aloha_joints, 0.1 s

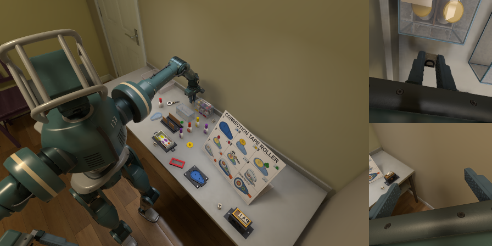R joints 11 84 39 128 -83 70 6, 398 -308 553, 83 38 -40, 49 -85 22, 110. L joints -17 96 -85 53 17 42 -119, 14 764 49, 0 3 -100, -29 -96 -3, 19. Torso joints 471. Base. Camera 617 -203 1020, -39 56 -73, 82 57 0
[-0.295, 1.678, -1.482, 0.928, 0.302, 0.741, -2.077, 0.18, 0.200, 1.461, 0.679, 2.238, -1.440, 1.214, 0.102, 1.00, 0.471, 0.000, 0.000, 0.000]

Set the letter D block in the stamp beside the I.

[-0.267, 1.844, -1.544, 1.202, 0.461, 0.605, -2.104, 0.11, 0.200, 1.459, 0.679, 2.238, -1.440, 1.215, 0.100, 1.00, 0.471, 0.000, 0.000, 0.000]
